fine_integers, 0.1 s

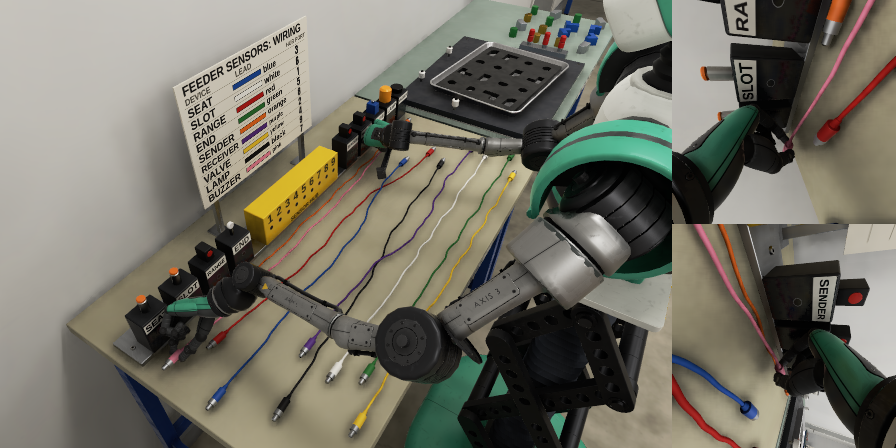R 586 -297 33, 1 -71 -71, 100 0 1, 2, tips 15 35 124, 16 60 125, 6 44 73, -10 40 65, -21 39 58. L 585 506 35, 0 70 -71, -100 1 0, 2, tips 15 -34 124, 16 -59 125, 6 -44 72, -10 -40 63, -21 -39 57. Base. Camera 55 764 840, 40 -61 -69, -84 -55 -1
58636,-29703,3302,17562,17563,-7161,183,1503,3508,12431,1573,6026,12540,620,4355,7317,-963,4017,6520,-2135,3915,5847,58528,50621,3462,-17566,17682,7250,239,1502,-3399,12402,1569,-5883,12535,637,-4394,7222,-970,-4030,6340,-2138,-3935,5716,0,0,0

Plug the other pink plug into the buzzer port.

58566,-29753,4868,17570,17554,-7177,0,1496,4365,12159,1655,5179,12253,620,4355,7017,-963,4017,6220,-2052,3917,5618,58542,50628,5023,-17569,17679,7261,0,1602,-4299,12202,1665,-5083,12288,637,-4394,6922,-970,-4030,6040,-2038,-4035,5516,1,-3,0
